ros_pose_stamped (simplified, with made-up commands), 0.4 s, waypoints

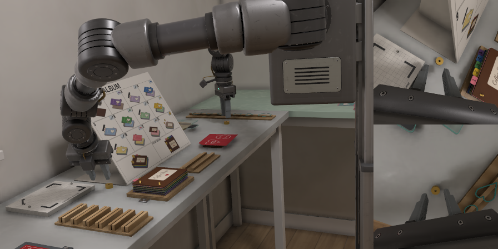R 390 -731 43, 0 0 -100, 49 -87 0, 36. L 621 25 52, 5 -55 -83, -99 -10 2, 32. Base. Camera 42 1255 499, 24 -94 -24, -97 -23 -8
right_pose: {position: {x: 0.3897, y: -0.7314, z: 0.0427}, orientation: {x: 0.968, y: 0.251, z: -0.002, w: 0.002}}
right_gripper: {position: 0.0360}
left_pose: {position: {x: 0.6214, y: 0.0247, z: 0.0525}, orientation: {x: 0.713, y: -0.639, z: 0.209, w: 0.198}}
left_gripper: {position: 0.0318}
base: {forward: 0.0000, left: 0.0000, turn_left: 0.000}

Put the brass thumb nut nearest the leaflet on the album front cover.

right_pose: {position: {x: 0.3898, y: -0.7320, z: 0.0416}, orientation: {x: 0.968, y: 0.251, z: -0.002, w: 0.002}}
left_pose: {position: {x: 0.6174, y: -0.0034, z: 0.0414}, orientation: {x: 0.556, y: -0.759, z: 0.202, w: 0.274}}
